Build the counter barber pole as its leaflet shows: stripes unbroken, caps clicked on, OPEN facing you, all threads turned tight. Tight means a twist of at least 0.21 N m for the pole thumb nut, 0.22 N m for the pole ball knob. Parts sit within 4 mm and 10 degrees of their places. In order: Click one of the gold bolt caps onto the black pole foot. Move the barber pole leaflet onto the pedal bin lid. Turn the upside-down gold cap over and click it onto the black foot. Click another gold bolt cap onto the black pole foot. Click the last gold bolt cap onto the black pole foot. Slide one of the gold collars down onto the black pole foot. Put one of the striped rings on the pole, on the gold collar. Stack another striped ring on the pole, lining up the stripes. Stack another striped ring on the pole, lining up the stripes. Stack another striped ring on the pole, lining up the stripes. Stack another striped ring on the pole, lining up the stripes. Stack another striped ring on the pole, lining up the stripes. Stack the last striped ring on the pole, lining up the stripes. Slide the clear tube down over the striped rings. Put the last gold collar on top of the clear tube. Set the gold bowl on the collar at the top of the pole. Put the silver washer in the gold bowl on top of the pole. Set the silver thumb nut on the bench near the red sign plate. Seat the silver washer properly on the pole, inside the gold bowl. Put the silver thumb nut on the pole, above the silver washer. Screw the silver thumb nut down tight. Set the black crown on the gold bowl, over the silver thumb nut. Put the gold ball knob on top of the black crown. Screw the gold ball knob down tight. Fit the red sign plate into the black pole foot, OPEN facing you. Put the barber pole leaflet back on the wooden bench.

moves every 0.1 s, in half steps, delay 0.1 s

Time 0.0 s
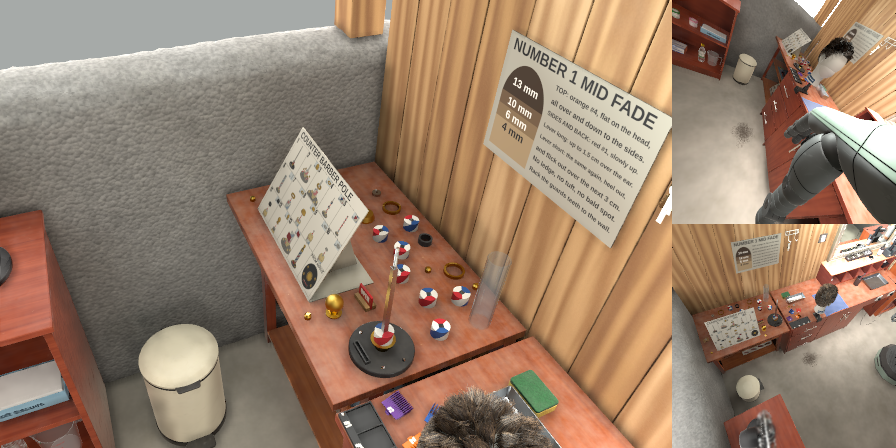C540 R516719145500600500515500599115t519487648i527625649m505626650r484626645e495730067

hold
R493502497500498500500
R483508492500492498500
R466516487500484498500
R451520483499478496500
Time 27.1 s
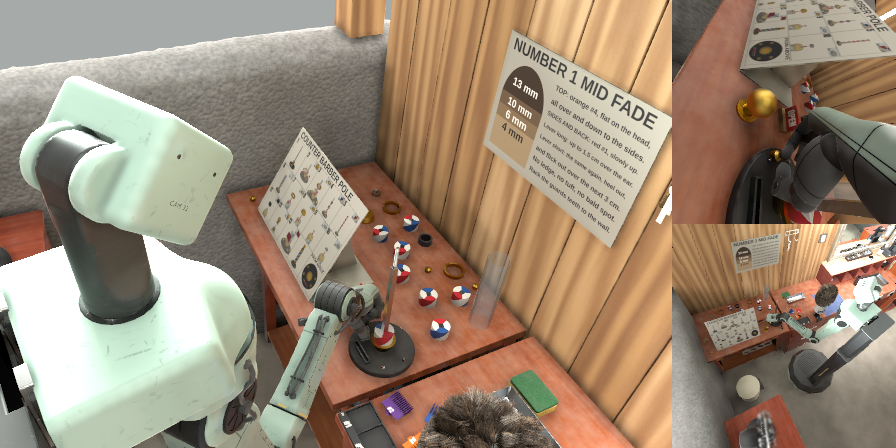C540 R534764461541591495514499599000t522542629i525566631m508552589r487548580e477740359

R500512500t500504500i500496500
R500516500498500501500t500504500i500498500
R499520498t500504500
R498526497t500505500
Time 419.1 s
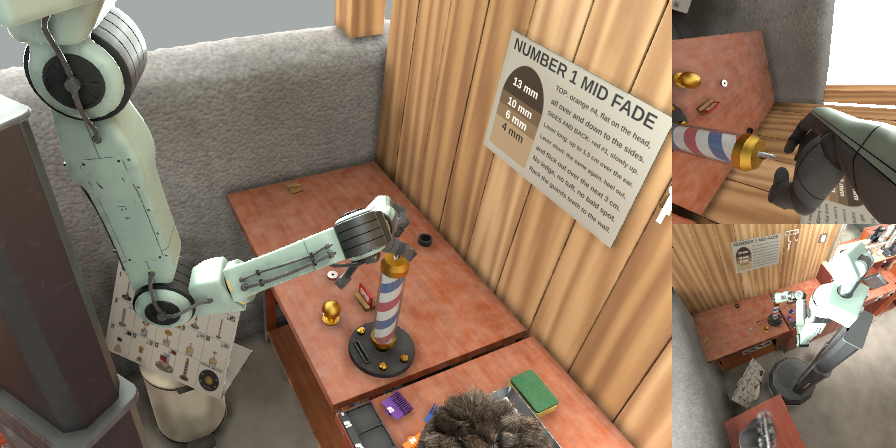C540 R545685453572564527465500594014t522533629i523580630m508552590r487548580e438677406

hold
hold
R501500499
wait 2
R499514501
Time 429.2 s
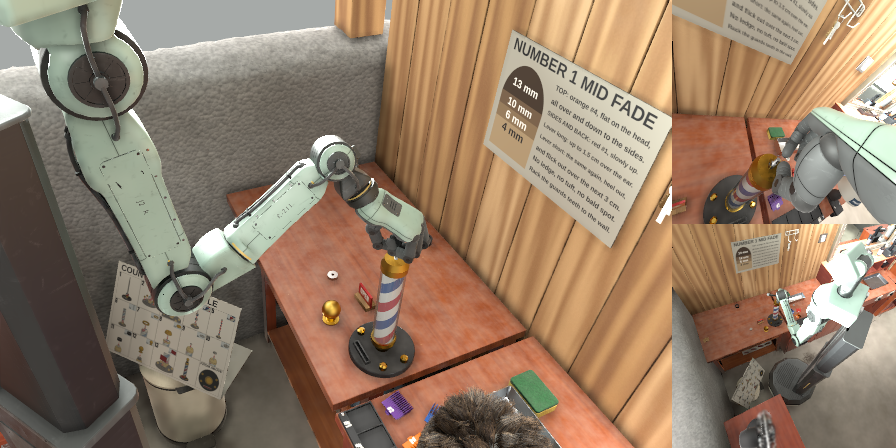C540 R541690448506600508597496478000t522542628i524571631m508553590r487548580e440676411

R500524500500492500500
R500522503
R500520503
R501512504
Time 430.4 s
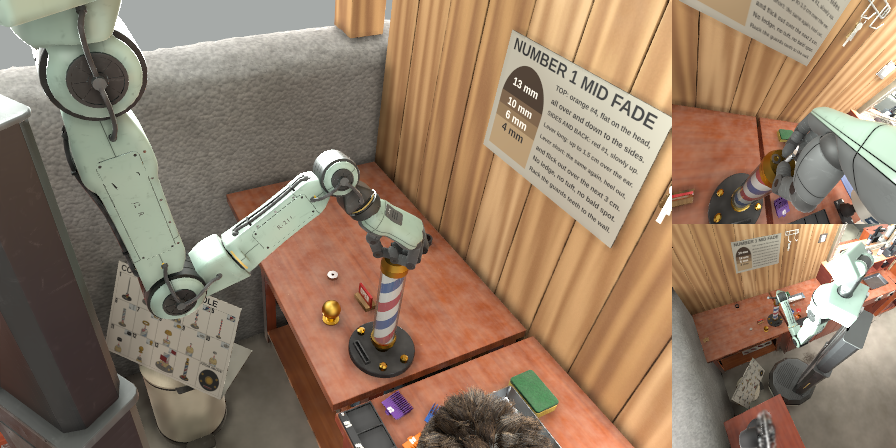C540 R542696451505600508599496484000t522542628i524571631m508553590r487548580e439676410

R500486500t500498500i500502500
R499484499t500494500i499505500
R499484499t500493500i499507500
R500484500
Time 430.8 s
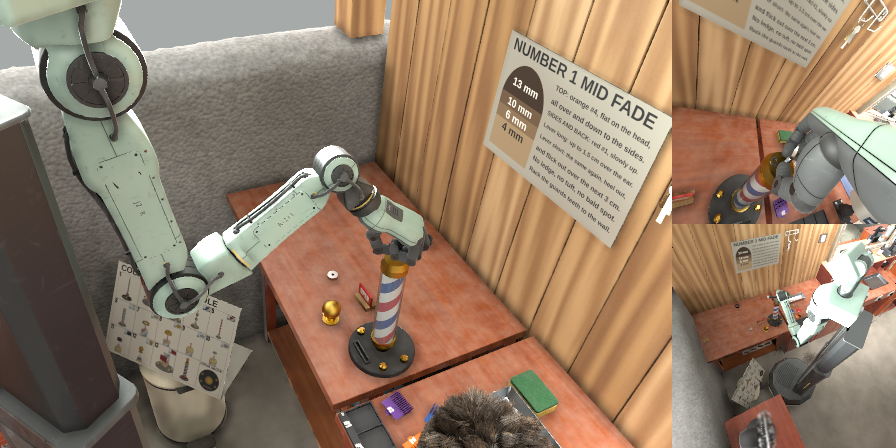C540 R542694451505600508599496484004t522540628i524573631m508553590r487548580e440676411

R500486500
R500492500
hold
hold
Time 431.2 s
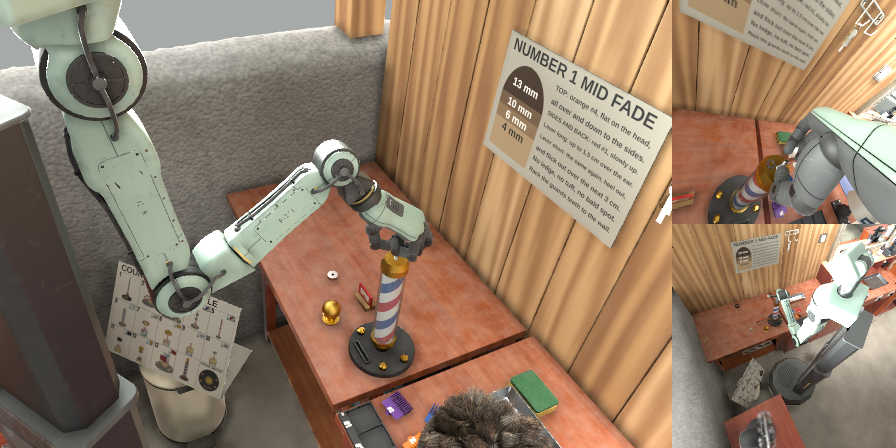C540 R542691450505600508599496484011t522535628i523578631m508553590r487548580e441676411

R501508510499498499500t500501500i500498500
R504516519i500498499m500500499r500500499
R502522514t501504499i501496499m500500496r500500497
R501524507t500499500i500499500m499500500r500501500
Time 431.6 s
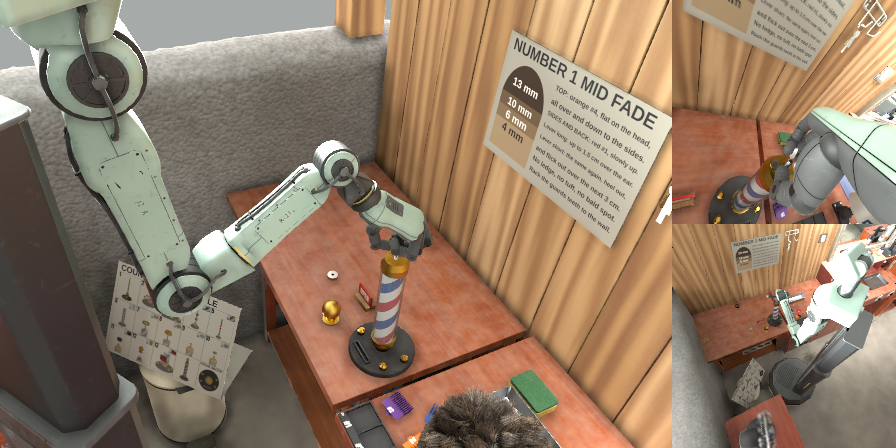C540 R542693453506600508599495485009t522536628i523577630m508553589r487548579e441676411

R500518503t500501500i500498500m499500500r500501500
R499518501t500499501i500501501r500500502
Rm500501504
R496518501m500500506
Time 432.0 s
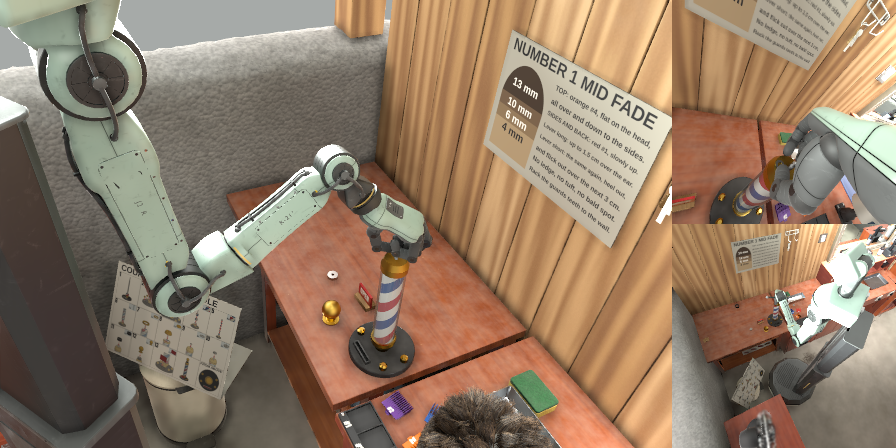C540 R543695453506599508599495485008t522537629i524575630m508553585r487549579e440676411

Rm500500507
Rm500500508
R496516501m500500509
R499508501m500500509
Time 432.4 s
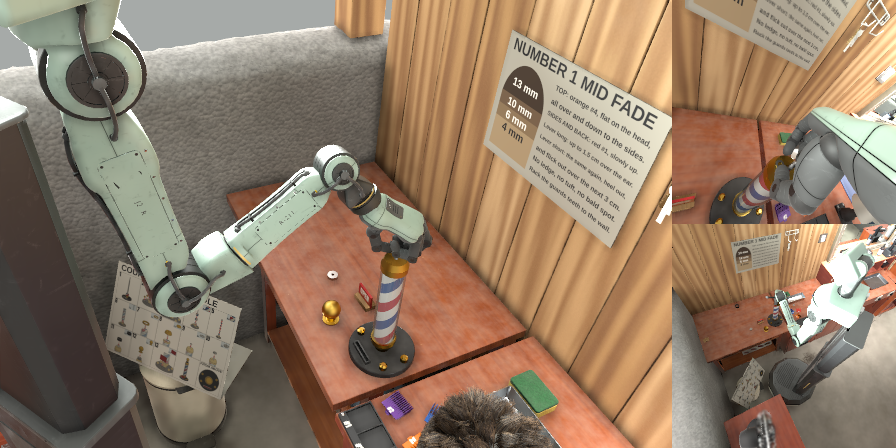C540 R543695453507600508599495485009t523536629i524576631m508552585r487548580e440676411

R499498501m500501508
R499488501m500501507
R501480501503498500500m500501505
R501480499508490500500m500500501
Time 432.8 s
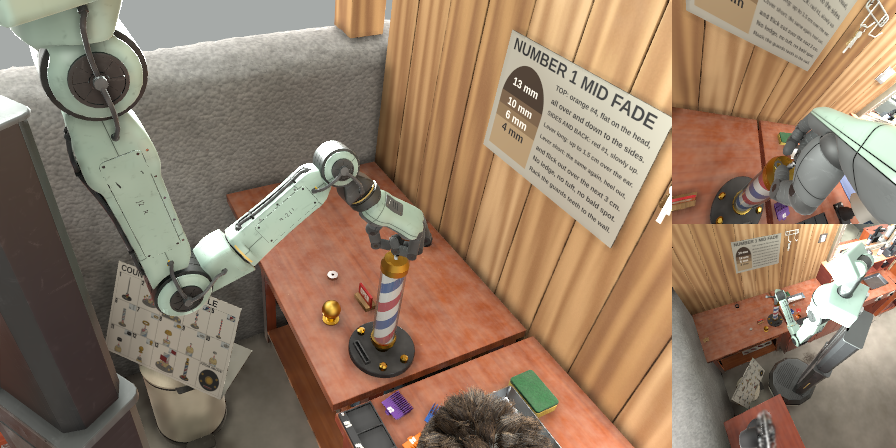C540 R542692454506600508599495486009t523536629i524576631m508553594r487548580e441676412

R500488497514478501500m500499498
R499496499521470502500
R499500499525466504500m500499497
R501500499527464505500m500500498
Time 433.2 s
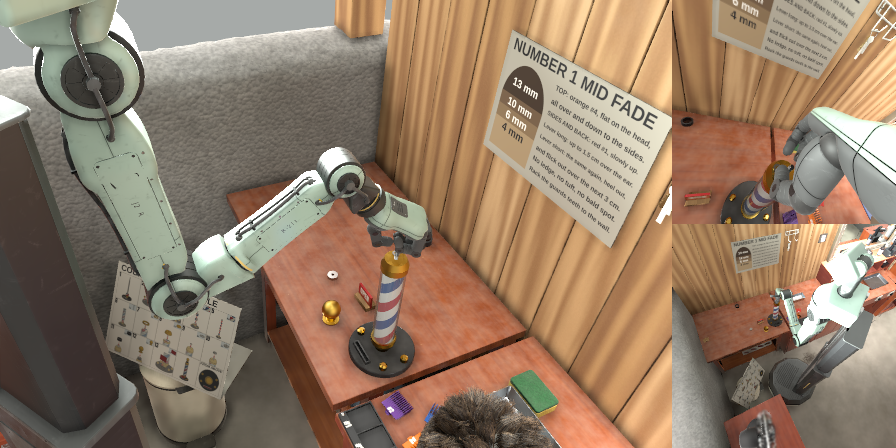C540 R542690454502598520600498503009t523536629i524576631m508552593r487548580e440676410

R504500499527464505500m500501498
R504500499525464507500
R503502500525464509500
R503502500522468509500
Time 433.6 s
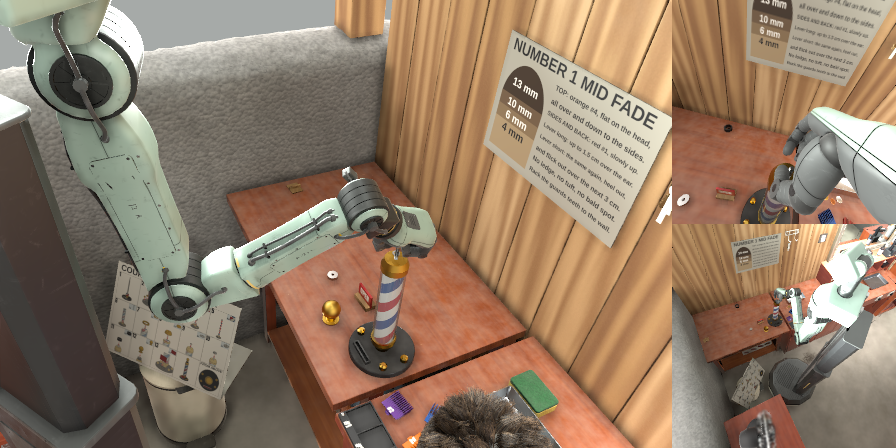C540 R542690455487591540594499533009t523536629i524576631m508553590r487548580e445676407

R503502500517474509500
R503508500508486506500
R500512500504496502500
R499508501
